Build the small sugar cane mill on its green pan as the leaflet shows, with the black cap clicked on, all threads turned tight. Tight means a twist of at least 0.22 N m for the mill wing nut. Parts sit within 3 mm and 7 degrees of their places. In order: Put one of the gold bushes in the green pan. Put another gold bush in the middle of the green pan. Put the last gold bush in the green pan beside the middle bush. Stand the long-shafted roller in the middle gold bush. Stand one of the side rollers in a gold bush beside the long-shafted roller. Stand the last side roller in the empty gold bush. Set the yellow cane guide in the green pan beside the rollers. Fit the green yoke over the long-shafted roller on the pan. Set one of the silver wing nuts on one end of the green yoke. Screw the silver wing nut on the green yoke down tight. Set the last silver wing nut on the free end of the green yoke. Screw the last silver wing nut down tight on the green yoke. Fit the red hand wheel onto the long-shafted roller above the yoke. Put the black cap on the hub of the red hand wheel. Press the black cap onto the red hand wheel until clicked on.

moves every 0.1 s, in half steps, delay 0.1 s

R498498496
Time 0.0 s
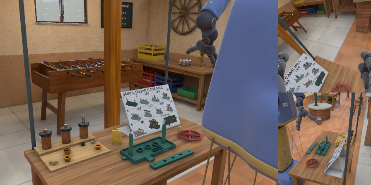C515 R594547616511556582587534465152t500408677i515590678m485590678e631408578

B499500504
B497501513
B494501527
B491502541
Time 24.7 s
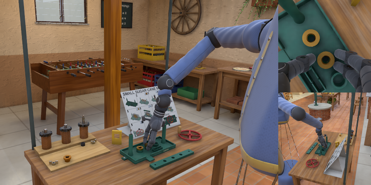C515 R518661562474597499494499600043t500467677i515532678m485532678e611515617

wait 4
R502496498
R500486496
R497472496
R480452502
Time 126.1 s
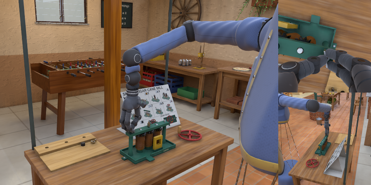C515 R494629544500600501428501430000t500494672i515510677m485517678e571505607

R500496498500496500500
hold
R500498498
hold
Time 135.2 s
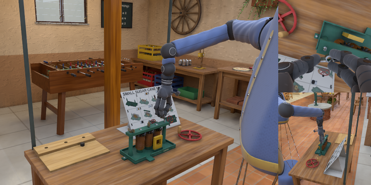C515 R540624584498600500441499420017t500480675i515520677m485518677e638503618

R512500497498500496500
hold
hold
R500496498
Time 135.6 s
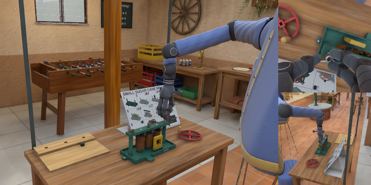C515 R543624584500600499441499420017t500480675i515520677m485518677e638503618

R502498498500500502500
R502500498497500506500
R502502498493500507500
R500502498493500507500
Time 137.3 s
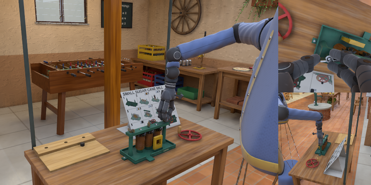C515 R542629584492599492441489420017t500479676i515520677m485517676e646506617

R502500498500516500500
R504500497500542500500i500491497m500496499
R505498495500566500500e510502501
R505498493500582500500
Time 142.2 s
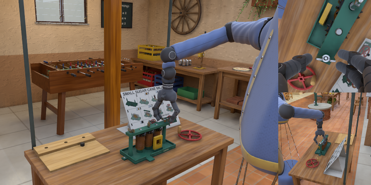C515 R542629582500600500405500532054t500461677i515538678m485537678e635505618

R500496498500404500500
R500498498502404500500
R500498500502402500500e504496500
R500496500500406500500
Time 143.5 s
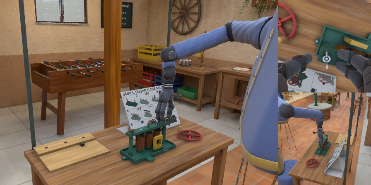C515 R542629583499600500441500419054t500461677i515538678m485537678e635504618

Ri500495500
Rt500504500i500495500m500496500
Rt500504499m500498500
Rt500512497i500492498m500492498
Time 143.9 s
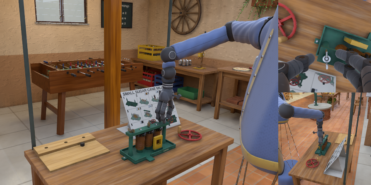C515 R542629583499600500441500420041t500468677i515532678m485531678e635504618

Rt500504499i500497499m500498500
Rt500498500i500500501
Ri500502501m500502501
R503498488t500496501
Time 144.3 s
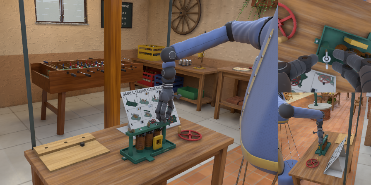C515 R542629583499600500441500420036t500471676i515529678m485528678e635504618

R505496478500498500500
R508496465500486500500
R509496457500474500500e490494499
R504498450500468498500
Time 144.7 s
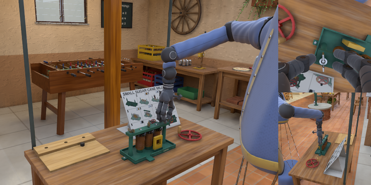C515 R543629577499600500448500414037t500469676i515529678m485529678e634504618

R492496453500466500500
R476496463500466500500
R466496478500468500500
R462496499500468500500t500502500
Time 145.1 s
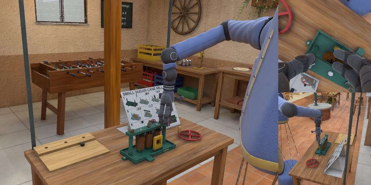C515 R541629570500600500467500406039t500468677i515529678m485529678e626503618

R463496522500466502500t500501500
R485500539500466500500
R507500545500466500500t500497501
R529498542500466500500t500496501
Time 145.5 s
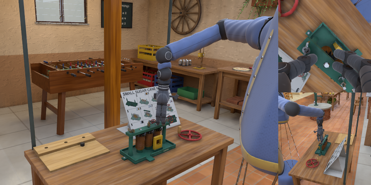C515 R535629575500600500490500400034t500473676i515529678m485529678e625503618

R547496530500468500500t500495501
R555496509500468500500e563502499
R554498488502468500500
R544498471502468500500t500499500
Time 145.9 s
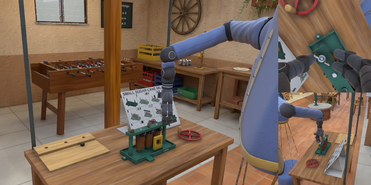C515 R544629580500600499514499401039t500468677i515529678m485529678e637503618

R529498459500468500500
R507496457500468500500t500502500
R489496460500468500500
R471496472500468498500t500504499
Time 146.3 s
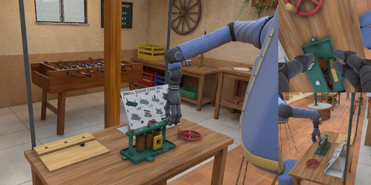C515 R549629573500600500537500407040t500466677i515529678m485529678e637504618

R455496491500466500500t500503499e454490501
R458496513500466500500e476492501
R470496533500466500500e496498500
R492496547500466500500t500496501e524500501
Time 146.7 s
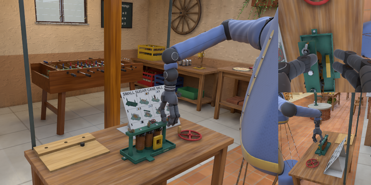C515 R542629573500600500558500418034t500473675i515529678m485529678e630502618

R512498552500468500500e544504501
R533496544500468500500t500495502e559502499
R547498530500468500500t500496501
R549498508500468500500t500498501
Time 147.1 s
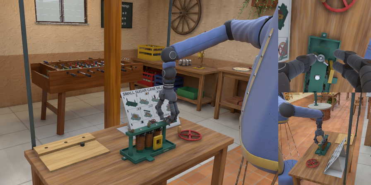C515 R546629583500600499578499437040t500467677i515529678m485529678e639503618

R546496489502468500500
R534498472502468500500t500502500
R519498462500468500500t500503499
R497496461500468500500t500504499
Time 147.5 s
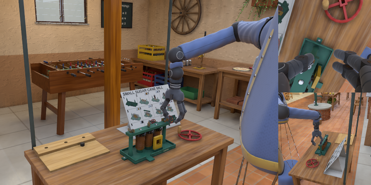C515 R554629579500600500590500456040t500466677i515529678m485529678e646504617

R474496465500466500500t500504499
R460496483500466498500
R453498502500468498500t500499500
R460498528500468500500t500496501e476490501
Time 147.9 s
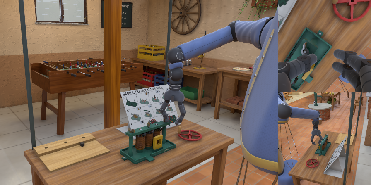C515 R548629575500600500597500476034t500473676i515529678m485529678e636503618

R473498543500468500500
R494496554500468500500t500495501
R514498552500468500500
R531496542500468502500t500498500
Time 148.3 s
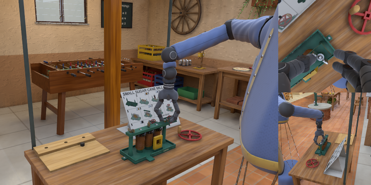C515 R544629584501600500600499500039t500468677i515529678m485529678e638502618

R541496525500468502500
R544496503502468500500t500502500
R538496484502468500500
R520496468502468500500t500505499
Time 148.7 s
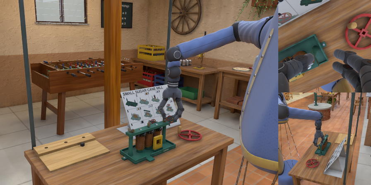C515 R552629589500600500597500523042t500465677i515529678m485529678e648504617

R503498460500468498500
R480498461500466498500t500503499
R463498471500466500500e451488504
R451498490500468500500t500498501
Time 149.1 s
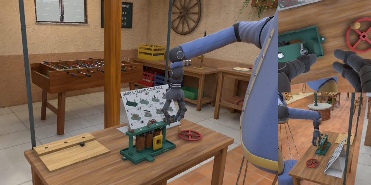C515 R551629582500600500589500545034t500473675i515529678m485529678e643503618

R448496510500468500500t500496501
R456496529500468500500t500495502
R471498543500472500500t500495501
R487498541500482500500t500497501
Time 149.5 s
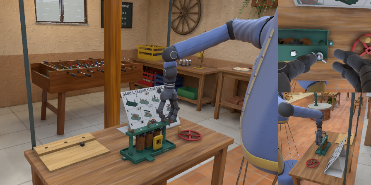C515 R542629585500600500576500565038t500469677i515529678m485529678e635502618

R501498526
R504498502t500501500
R500498482t500503499
R496498465
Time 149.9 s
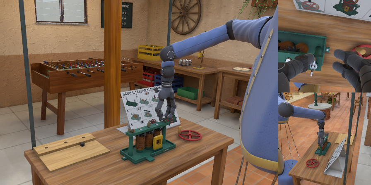C515 R542629590500600499572500569040t500466677i515529678m485529678e636502618

R495500459e480496500
R496500465t500501500e482496500
R499498476e494498501
R500496486
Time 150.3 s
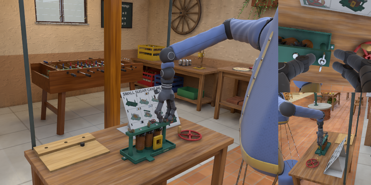C515 R541630583500600500572500569038t500468677i515529678m485529678e632501618

hold
hold
hold
hold
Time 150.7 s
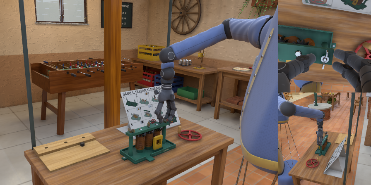C515 R541630582501600500572500569038t500469677i515529678m485529678e632501618

Rt500501500i500499500
Rt500505500i500495500m500496500
hold
Rt500505500i500495500m500496500
Rt500505500i500495500m500496500
Rt500505500i500495500m500496500
